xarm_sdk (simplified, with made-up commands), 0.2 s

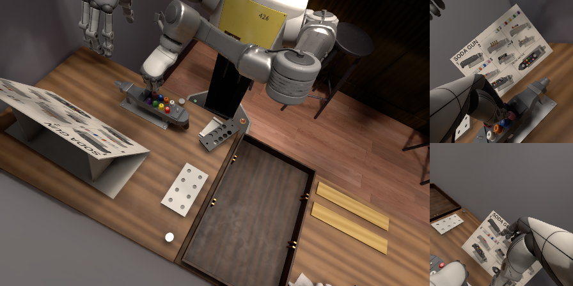R 514 -258 374, 0 0 -100, 100 0 0, 104, tips 9 -10 133, 25 112 135, 7 113 135, -11 113 131. L 454 -214 148, 0 0 -100, -96 27 0, 0, tips 17 -44 134, 18 -57 136, 7 -47 74, -11 -45 66. Base. Camera 882 40 766, -46 1 -89, -34 92 19
right.set_servo_cartesian([514.2, -258.3, 374.1, -179.8, -0.1, 90.0])
right.set_gripper_position(850)
right.move_thumb(8.8, -10.0, 133.1)
right.move_index(24.9, 112.3, 134.9)
right.move_middle(6.5, 112.7, 135.3)
right.move_ring(-11.4, 113.1, 131.3)
left.set_servo_cartesian([454.4, -214.1, 147.5, 179.9, 0.0, -105.8])
left.set_gripper_position(0)
left.move_thumb(17.4, -44.0, 134.4)
left.move_index(18.2, -56.6, 135.6)
left.move_middle(6.9, -47.1, 74.0)
left.move_ring(-10.9, -44.5, 66.2)
base.move(0.0, 0.0, 0.0)

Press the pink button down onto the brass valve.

right.set_servo_cartesian([514.2, -258.2, 374.0, -179.8, -0.1, 90.0])
left.set_servo_cartesian([454.8, -215.7, 131.6, 180.0, 0.0, -105.8])
left.move_thumb(18.1, -48.0, 133.0)
left.move_index(18.4, -52.9, 134.2)
left.move_middle(6.8, -47.1, 74.4)
left.move_ring(-11.0, -44.5, 65.8)
base.move(-0.1, 0.1, 0.0)
